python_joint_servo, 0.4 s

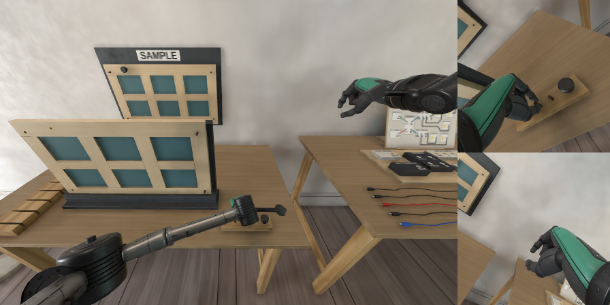R joints 52 71 -23 111 49 -54 33, 598 -350 1187, 59 1 -81, 81 2 59, 8, tips 15 31 124, 15 64 125, 6 43 74, -10 40 66, -21 39 60. L joints 53 13 -75 90 13 -80 73, 492 -62 792, 0 0 -100, -100 1 0, 0, tips 15 -38 124, 16 -56 126, 6 -44 69, -10 -41 62, -21 -39 56. Torso joints 265. Base. Head 0 28. Camera 137 0 1337, 83 0 -56, 0 -100 0
right.servo_j([0.915, 1.236, -0.397, 1.939, 0.858, -0.939, 0.580])
right.gripper.move(0.008)
right.move_thumb(0.015, 0.031, 0.124)
right.move_index(0.015, 0.064, 0.125)
right.move_middle(0.006, 0.043, 0.074)
right.move_ring(-0.010, 0.040, 0.066)
right.move_little(-0.021, 0.039, 0.060)
left.servo_j([0.930, 0.221, -1.315, 1.570, 0.234, -1.401, 1.270])
left.gripper.move(0.000)
left.move_thumb(0.015, -0.038, 0.124)
left.move_index(0.016, -0.056, 0.126)
left.move_middle(0.006, -0.044, 0.069)
left.move_ring(-0.010, -0.041, 0.062)
left.move_little(-0.021, -0.039, 0.056)
torso.move(0.265)
base.move(0.000, 0.000, 0.000)
head.move(0.000, 0.488)

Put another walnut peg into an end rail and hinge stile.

right.gripper.move(0.007)
right.move_thumb(0.016, 0.031, 0.124)
right.move_middle(0.006, 0.043, 0.073)
right.move_ring(-0.010, 0.041, 0.065)
left.servo_j([0.998, 0.236, -1.281, 1.655, 0.313, -1.504, 1.224])
left.move_thumb(0.016, -0.043, 0.123)
left.move_index(0.017, -0.051, 0.124)
left.move_middle(0.006, -0.043, 0.069)
left.move_ring(-0.010, -0.041, 0.060)
left.move_little(-0.021, -0.040, 0.055)
